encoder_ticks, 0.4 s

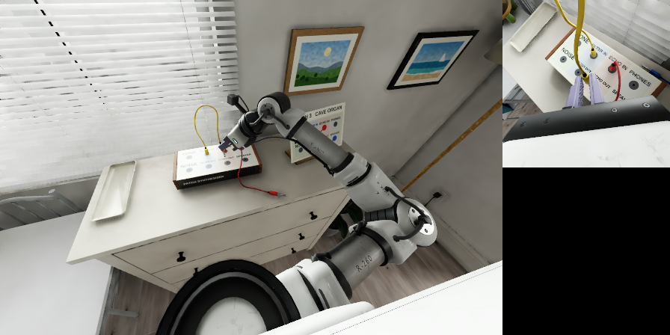R joints 82 85 -68 121 -72 68 167, 695 -44 152, 41 56 -71, 79 -61 -2, 13. Torso joints 675. Base. Head -15 47. Camera 247 -20 507, 66 -17 -73, -25 -97 0
2984,3014,1273,3423,1231,2825,3945,13,675,0,0,2048,1881,2579

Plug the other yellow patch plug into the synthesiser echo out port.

3018,2947,1234,3443,1191,2769,3927,0,675,0,0,2048,1882,2579
